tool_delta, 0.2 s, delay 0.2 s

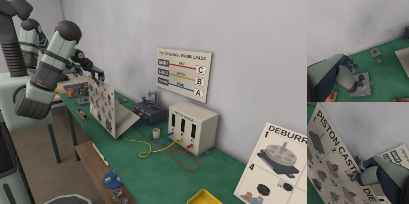R -331 277 989, 7 100 2, 66 -6 75, 0, tips 13 32 104, 18 42 106, 4 40 103, -11 39 101. L -571 307 1269, 31 94 -16, -47 0 -88, 12, tips 14 -22 90, 14 -57 91, 6 -36 62, -8 -34 55. Base. Camera 570, 0 38 93, 100 0 0

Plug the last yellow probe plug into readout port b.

R500499506500500500500t503540473i496477488m501485490r501498499 L500500500500500500499t500500500i500499500m500500500r500500500 B500500500
